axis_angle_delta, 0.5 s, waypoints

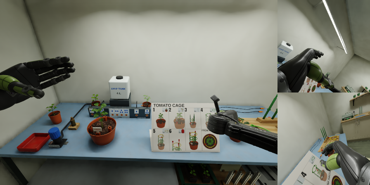R 464 -612 1083, 76 -42 -50, -39 -90 18, 22, tips 13 37 124, 21 73 125, 4 74 125, -10 40 66, -21 39 60. L 401 77 1380, -33 -94 7, -90 29 -34, 96, tips 15 12 123, 21 -106 124, 4 -106 125, -13 -107 122, -28 -104 102. Base. Head -18 25. Camera 111 -27 1451, 86 -28 -42, -31 -95 0

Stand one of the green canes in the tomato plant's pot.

right position: 0.0 -0.1 -0.1; rotation: 0.94 -0.21 0.26 0.1; thumb: 0.0 -0.1 0.0; index: 0.1 0.0 -0.1; middle: 0.0 0.0 0.0; ring: -0.1 0.0 0.0; little: 0.0 0.0 0.0
left position: -0.1 -0.2 0.0; rotation: 0.86 0.48 -0.18 0.1
base: -0.8 -8.6 0.1
head: -0.3 0.1
